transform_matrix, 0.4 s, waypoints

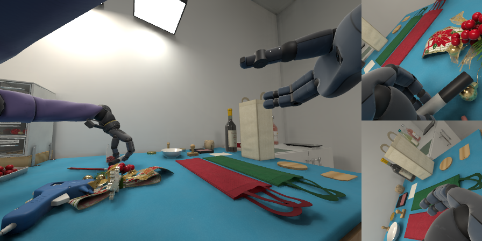R 503 -19 224, 47 88 -7, 79 -45 -40, 83, tips 17 -11 104, 26 92 107, 7 92 107. L 633 433 41, -1 1 -100, -42 91 1, 13, tips 17 -26 105, 26 -54 106, 7 -54 106. Camera 271 34 145, 92 37 8, 38 -93 0
right matrix: 0.386 0.795 0.468 0.503 -0.134 -0.454 0.881 -0.019 0.913 -0.402 -0.069 0.224; gripper: 0.083; thumb: 0.017 -0.011 0.104; index: 0.026 0.092 0.107; middle: 0.007 0.092 0.107
left matrix: -0.909 -0.417 -0.013 0.633 -0.417 0.909 0.009 0.433 0.008 0.014 -1.000 0.041; gripper: 0.013; thumb: 0.017 -0.026 0.105; index: 0.026 -0.054 0.106; middle: 0.007 -0.054 0.106

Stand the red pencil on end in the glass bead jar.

right matrix: 0.385 0.795 0.469 0.503 -0.135 -0.454 0.881 -0.019 0.913 -0.402 -0.068 0.224
left matrix: -0.873 -0.487 -0.016 0.639 -0.487 0.873 0.007 0.430 0.011 0.014 -1.000 0.039; gripper: 0.000; thumb: 0.018 -0.040 0.101; index: 0.026 -0.044 0.102; middle: 0.007 -0.049 0.105
